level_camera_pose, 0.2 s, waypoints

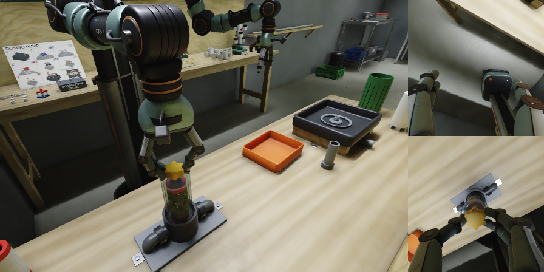R -67 264 319, 0 100 0, -99 0 -13, 27, tips 0 -23 145, 12 22 146, -12 21 146. L 276 250 1031, 0 100 0, -50 0 -87, 126, tips 0 75 145, 12 -74 147, -12 -74 147. Base. Camera 455, -2 52 85, 100 3 0
R483566330500600500401500487027t500500500i500500500m500500500 L569563508500600500450500413126t500500500i500500500m500500500 B500500500

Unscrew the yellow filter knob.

R484566330500600500418500443012t500519492i500484494m500485495
